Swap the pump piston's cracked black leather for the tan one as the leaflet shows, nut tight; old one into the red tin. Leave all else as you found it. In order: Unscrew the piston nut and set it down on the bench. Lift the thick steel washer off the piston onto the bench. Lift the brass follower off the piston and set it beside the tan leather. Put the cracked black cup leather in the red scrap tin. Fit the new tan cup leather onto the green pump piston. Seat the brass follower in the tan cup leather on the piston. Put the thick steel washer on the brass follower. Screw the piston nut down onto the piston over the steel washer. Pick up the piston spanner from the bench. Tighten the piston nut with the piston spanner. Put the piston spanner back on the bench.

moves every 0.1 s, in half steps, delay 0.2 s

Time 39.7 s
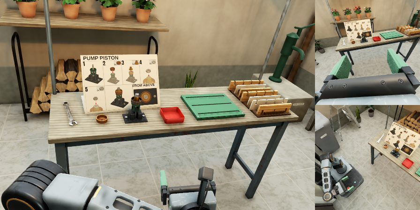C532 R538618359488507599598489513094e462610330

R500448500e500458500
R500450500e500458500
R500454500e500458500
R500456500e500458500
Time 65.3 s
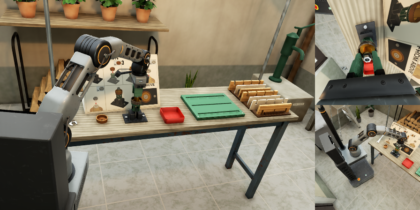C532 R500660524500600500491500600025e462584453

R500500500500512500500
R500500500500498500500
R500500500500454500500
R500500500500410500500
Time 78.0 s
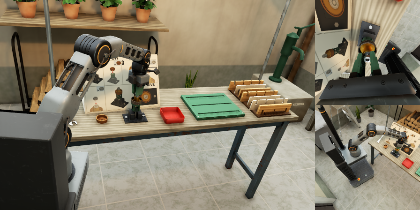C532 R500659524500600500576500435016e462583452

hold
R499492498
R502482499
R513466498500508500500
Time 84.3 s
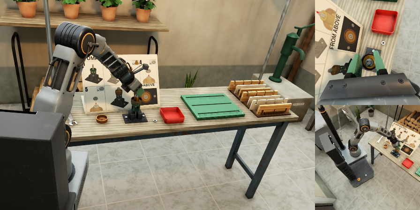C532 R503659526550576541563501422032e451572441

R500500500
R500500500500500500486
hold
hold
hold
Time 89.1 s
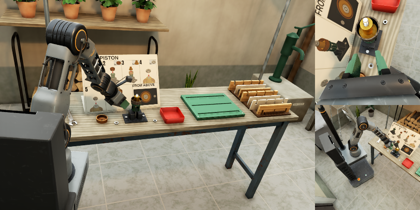C532 R488666516550575543565500424040e446569437

R556454538500504500500
R548474533
R537498524
R525518517
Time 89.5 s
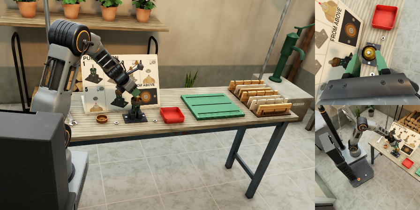C532 R500656524550576541563500423040e449570438

R513536508
R504542502
R498530501
hold
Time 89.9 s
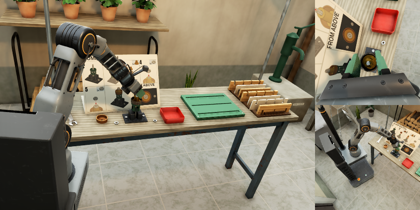C532 R503662526550576541563500423040e452573443

R499500498
R499498498500502500481
hold
R500502500500500500500
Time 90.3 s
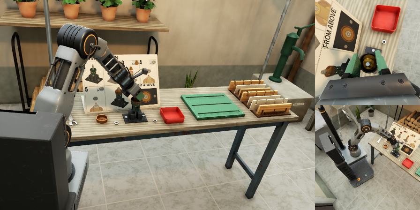C532 R503663526551576541563500422040e452573443

hold
hold
hold
hold
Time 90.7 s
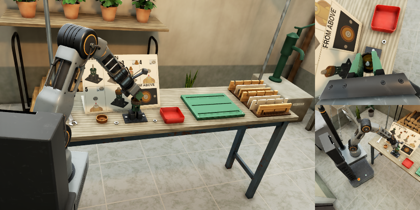C532 R503663526551576541563500422024e452573443

R500500500500500500495
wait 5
R500478500
R501454502
R501436502
R500434500
R493438500502498499500
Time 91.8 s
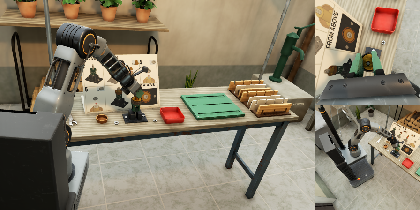C532 R503657526551576541563500422024e450571440

R480450499
R463476498499496498500
R448504498499494498500
R434536498500494500500
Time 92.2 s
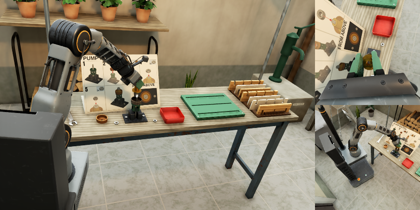C532 R501646526550575542564501423024e448568435

R428560497501494502500
R431578497498492501500
R438586497498492501500
R447594496498492501500
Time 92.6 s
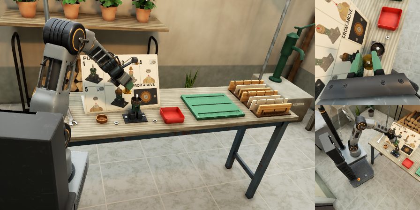C532 R487655525549575544567500426024e444568437

R456596495501492502500
R467588498501494502500
R479578497498494501500
R489564498
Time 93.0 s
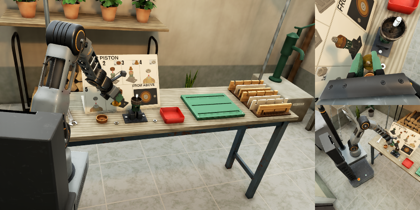C532 R476674525546575547571500430024e443574447

R494550499500496500500
R497530499
R499514498
R502508499
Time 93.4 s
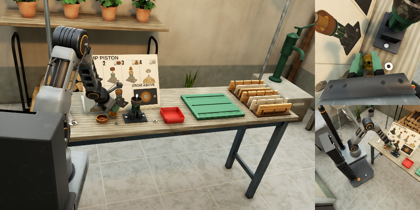C532 R474686525545576548573500432024e443579454

R500508500500500500514
hold
R500500500
hold
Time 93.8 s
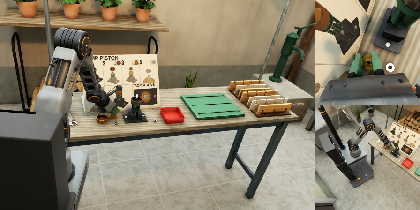C532 R474689525544575548574500432024e444580455

hold
hold
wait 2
R500482500
R500462500500500500534
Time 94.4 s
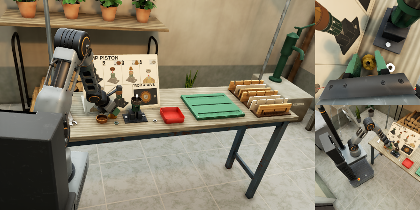C532 R474689525544575548574500432038e444580455

R507434500500504500500
R516414502500508500500
R533406502502508499500
R549410501502508499500
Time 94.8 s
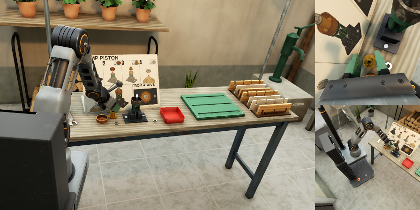C532 R474682525545576548573500432038e443576451

R567422504500510500500
R580436505500510500500
R587462505500508500500
R583484503500508500500
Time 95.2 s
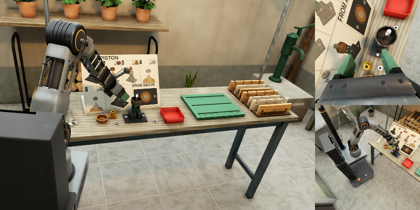C532 R486661525548575545568500426072e446570439

R563512502499508498500
R540530503
R518540502502502499500
R507542500
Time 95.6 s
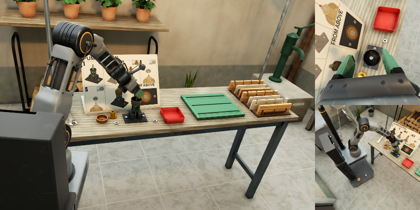C532 R502660526551575542563500423072e451572442

R499528498
hold
hold
R500500500500500500480
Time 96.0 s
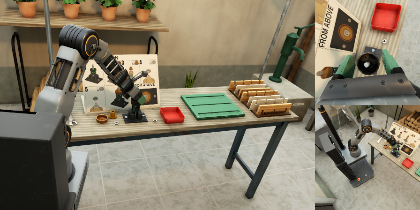C532 R503667526551575542563500422072e452574445

hold
hold
hold
hold
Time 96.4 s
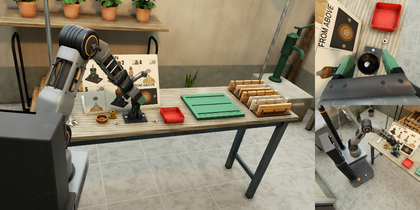C532 R503667526551575542563500422063e452574445

hold
hold
R500500500498500501495
hold
R500500500500500500500
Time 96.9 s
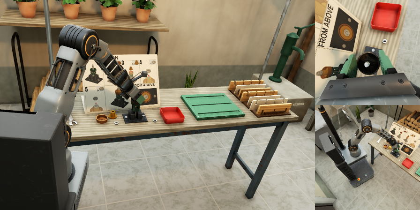C532 R503667526551575542563500422056e452574445

hold
hold
R501472502
R501446502
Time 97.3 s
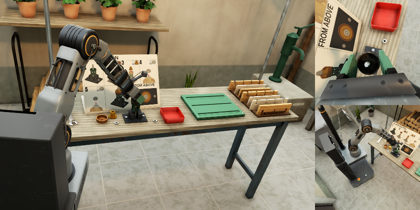C532 R503667526551575542563500422056e452574445

R502432499
R503438501
R515452505500504500500
R530472509499506498500
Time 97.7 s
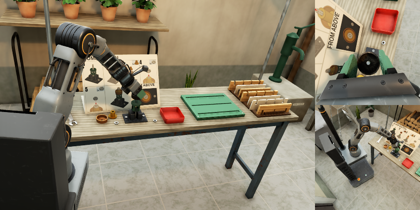C532 R503658526551575542563500422056e451571441

R555496514499510498500
R575514520500514500500
R592528523502516499500
R597538525502516499500
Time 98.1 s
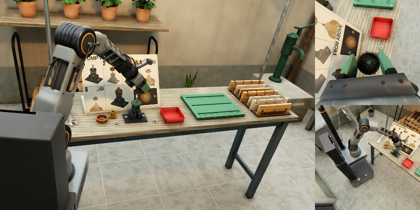C532 R509651527553575539560500420056e452572441

R597546527502516499500
R596552526500518500500
R593556525500518500500
R587558524502516499500
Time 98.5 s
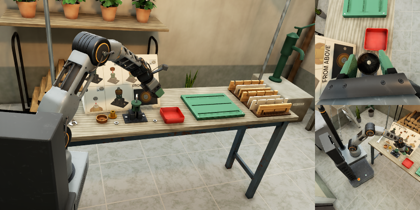C532 R529659532557575533550500413056e463582451

R575556520501514497500
R560554515501514497500
R540546510502510499500
R525538505502508499500
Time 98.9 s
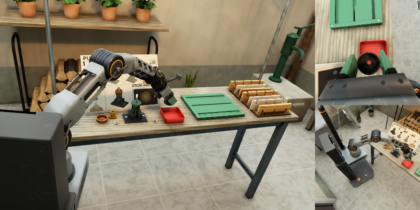C532 R548671537560576526539500408056e473599460

R511520502
hold
R498500501
hold
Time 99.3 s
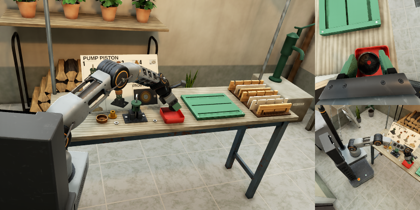C532 R554679538562575522533500406056e477608463

hold
R500500500
R498506494500502500500
R493518483498508501500
R491530479498510501500
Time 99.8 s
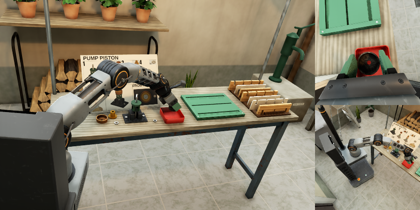C532 R553679538562575522533500406056e477608463

R495538489
R499544496
R500542500
R500530500500500500510
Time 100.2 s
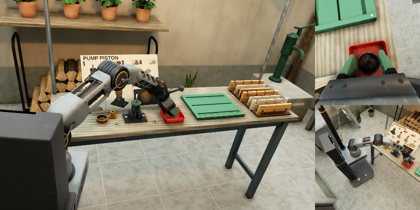C532 R552686535563575519529500404056e477609464

R500514500500500500507
hold
hold
hold
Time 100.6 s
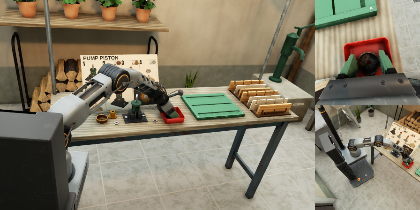C532 R552691535563575519529500404056e478613465

hold
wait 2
R500468500
R497436499502498499517
R487410499502492499500
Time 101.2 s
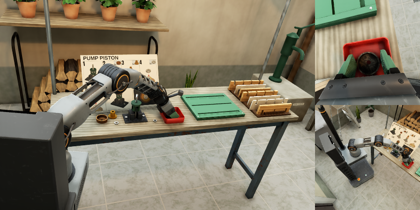C532 R553691535563575519529500404063e478613465

R472404494500486500500
R449408488498484501500
R426424482498482501500
R406444478498482501500
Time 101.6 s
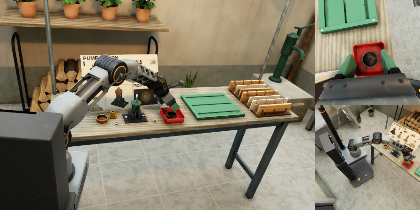C532 R548672534562575524535500406074e472596458

R396462473500482500500
R390478471500482500500
R388490471499482503500
R386500472499482503500
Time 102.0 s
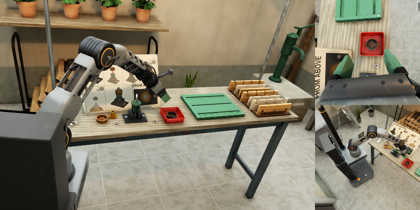C532 R529661529558575531547500412080e461580449

R388506471498482501500
R388514471498482501500
R388522471498482501500
R388528471499482503500
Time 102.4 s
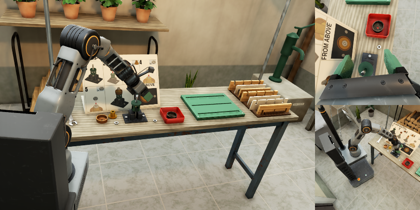C532 R508660525554575538557500418080e453573443

R389532473499482503500
R393540472498480501500
R396546473498482501500
R410552475498484501500
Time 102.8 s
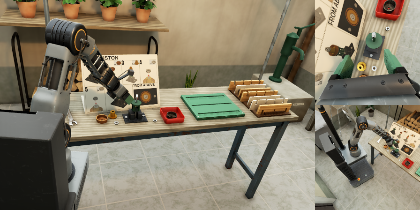C532 R481666518548575545569500427080e443568437

R427554481498486501500
R451552487498488501500
R471542493499490503500
R488526496
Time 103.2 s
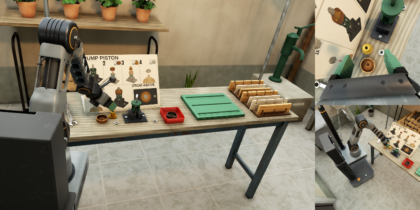C532 R465675514543576549576499435080e439569439

hold
hold
hold
R502524503500500500494
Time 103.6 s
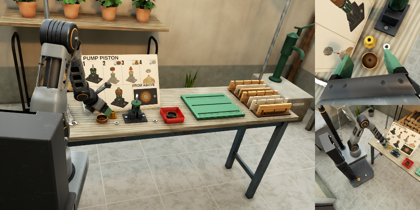C532 R461681514540576551579500438080e438571443

R505548504
R505556504
R501544502
R499526498
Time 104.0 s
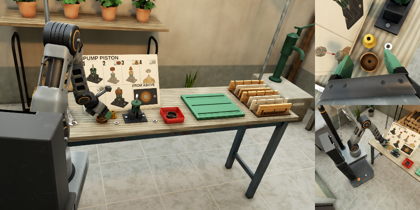C532 R462689514540576551579500438076e439575450

hold
hold
R500500500500500500478
hold
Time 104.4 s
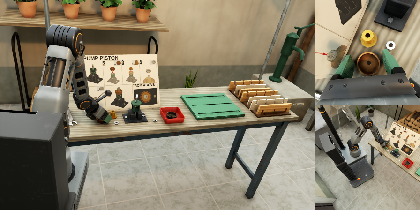C532 R462692514540576551579500438074e439577452

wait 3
R500500500500500500495
hold
hold
R500488500
R503472501500502500500
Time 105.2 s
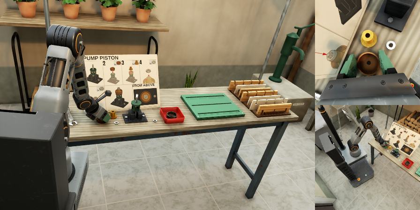C532 R462692514540576551579500439056e439577452

R512452504500504500500
R527436509500506500500
R543424515500508500500
R558418519500510500500
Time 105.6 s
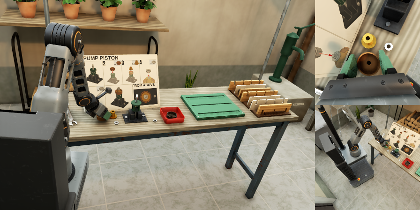C532 R463687515541576551578500437056e439574448

R566418521500512500500
R570418523501512497500
R573422524501510497500
R576428524499510498500
